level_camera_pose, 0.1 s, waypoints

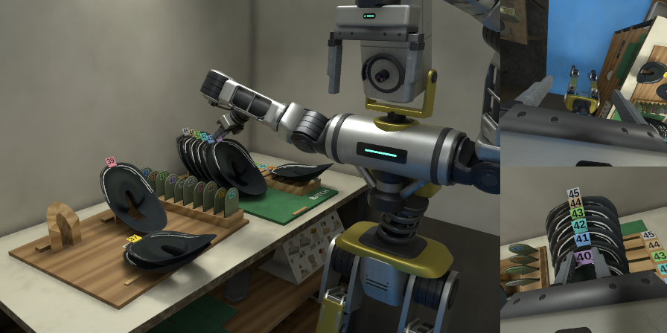R -115 409 1606, -58 67 47, 63 0 78, 31. L 184 97 672, 0 100 0, -78 0 63, 110. Base. Camera 628, 0 31 95, 100 -1 0
R471602652442567547563500578031 L546524418500600500422500563110 B500500500

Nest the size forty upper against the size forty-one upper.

R471603652442567547563500578021 B501500500
